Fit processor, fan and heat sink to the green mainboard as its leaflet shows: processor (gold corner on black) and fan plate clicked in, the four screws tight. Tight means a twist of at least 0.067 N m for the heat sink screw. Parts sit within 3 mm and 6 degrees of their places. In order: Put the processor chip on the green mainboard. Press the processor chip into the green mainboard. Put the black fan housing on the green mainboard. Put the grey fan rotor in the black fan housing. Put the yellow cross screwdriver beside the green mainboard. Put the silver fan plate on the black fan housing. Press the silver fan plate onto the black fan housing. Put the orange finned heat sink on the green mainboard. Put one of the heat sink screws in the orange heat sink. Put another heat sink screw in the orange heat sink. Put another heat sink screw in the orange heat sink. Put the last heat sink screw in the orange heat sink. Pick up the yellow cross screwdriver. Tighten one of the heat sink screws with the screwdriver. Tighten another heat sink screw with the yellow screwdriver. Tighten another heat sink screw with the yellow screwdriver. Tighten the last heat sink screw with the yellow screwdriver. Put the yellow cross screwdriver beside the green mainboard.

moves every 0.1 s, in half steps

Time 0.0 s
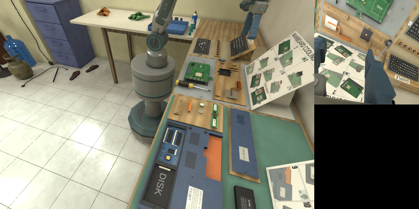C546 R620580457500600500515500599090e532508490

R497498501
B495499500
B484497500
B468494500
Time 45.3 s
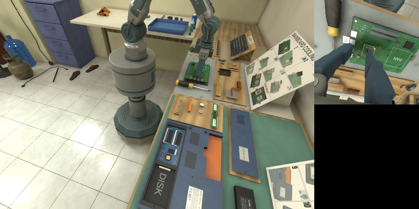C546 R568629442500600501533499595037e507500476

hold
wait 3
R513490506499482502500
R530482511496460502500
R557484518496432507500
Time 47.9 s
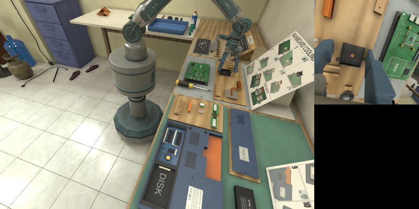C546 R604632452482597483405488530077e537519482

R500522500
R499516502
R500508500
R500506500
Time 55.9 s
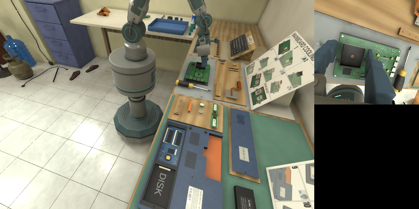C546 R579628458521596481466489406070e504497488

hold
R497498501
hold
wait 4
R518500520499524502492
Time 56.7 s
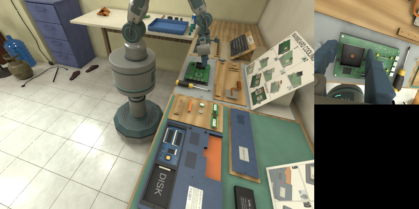C546 R579628458521596481466488406070e503496488

R538504542499548502500
R556506562499568502500
R558506566501574503500
R559506568502578504500
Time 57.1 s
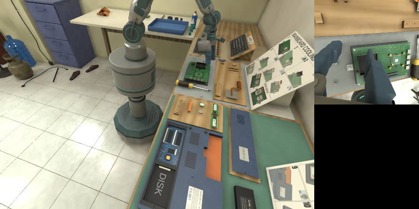C546 R589629468510596474432487427062e514501493

R559508568502578504500
R558508570502578504500
R560506571503578502500
R560506571504578500500
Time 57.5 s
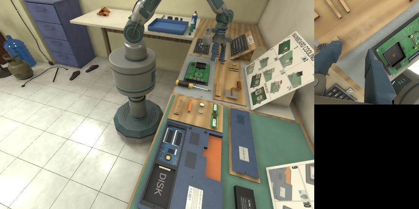C546 R601631481492596474405485473062e530511499

R559508568504576500500
R553508563504570500500
R545506553504560500500
R533502541503546499500
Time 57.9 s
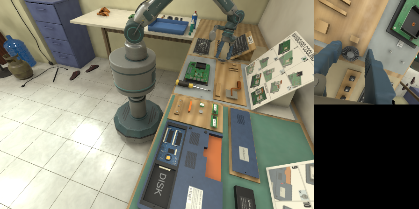C546 R612632494480596482403484521062e542523502

R523500528503532499500
R512500514
hold
R498498499500500500500
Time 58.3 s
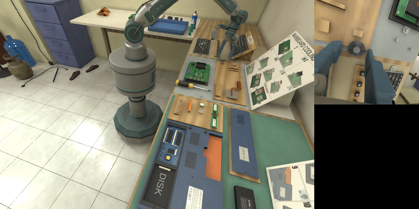C546 R616633498478597486407484534062e545527503

hold
hold
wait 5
R497496498
hold
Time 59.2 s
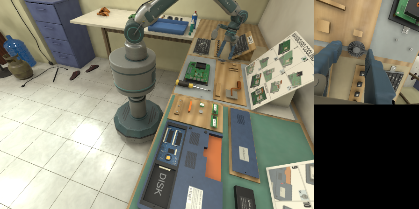C546 R616633498478597486408484534062e545527503

hold
R497498498
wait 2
R498508499501500498494
R498518499
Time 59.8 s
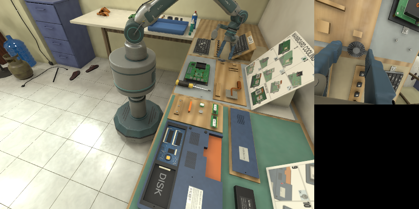C546 R616633498478597486407484534062e545527503

R497520501503500499500
R497514501
R498508499
R501506498
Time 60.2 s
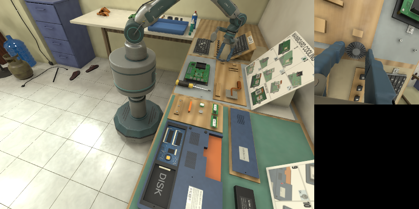C546 R615637498478597487407484534056e546528503

hold
hold
hold
R497498501501500498490
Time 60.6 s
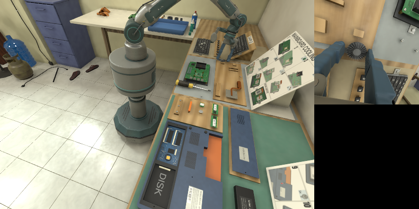C546 R616638498479597487407484534056e547528503

hold
R498498499500500500500
hold
hold
